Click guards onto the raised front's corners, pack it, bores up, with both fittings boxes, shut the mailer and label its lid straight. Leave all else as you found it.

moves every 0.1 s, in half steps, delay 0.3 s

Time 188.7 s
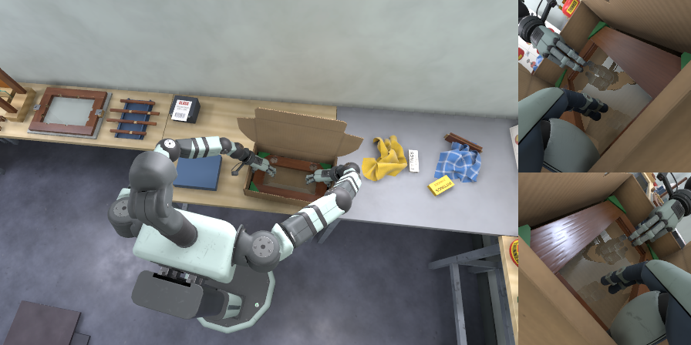C567 R551840378492600502402492520081t513491603i520585606m505585605r491534556e551749327 L490842391510600498403510521081t513508604i520415605m506414605r491466556e404759381

Lt500501499
Rt501493498
Rt499493498 Lt500501499
Lt500499500
Rt500493497
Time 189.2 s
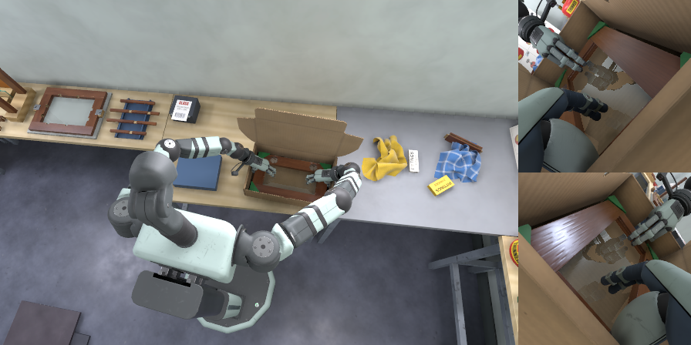C567 R551840378492600502402492520081t513492603i520585606m505585605r492534556e551749327 L490842391510600498403510521080t513507604i520415605m506414605r491466556e404759381

Rt500493497 Lt501499500
hold
R500490498t500494498 L498492498
R500478498t498495498 L498482498
R498468498t502494498 L498472498
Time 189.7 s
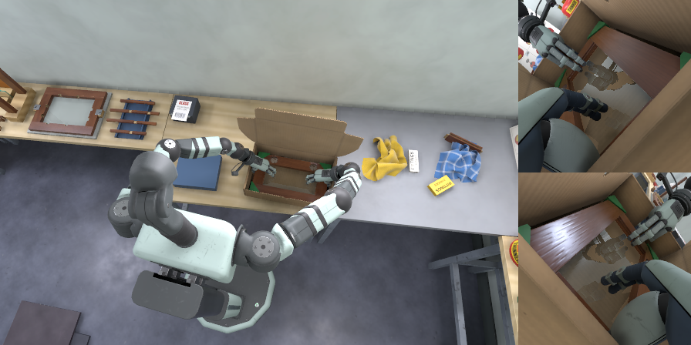C567 R551840379492600502402492520081t513491603i520585606m505585605r491534556e551749327 L490842391510600498403510521079t513506604i520415605m506414605r491466556e404759381

R496464498t499495498 L498464498
R496460496t502495498 L498462496t499500500
R498454498t499497498 L498458498
R498444498t502497499 L498448498
R498436498t498498499 L498436498t499503500
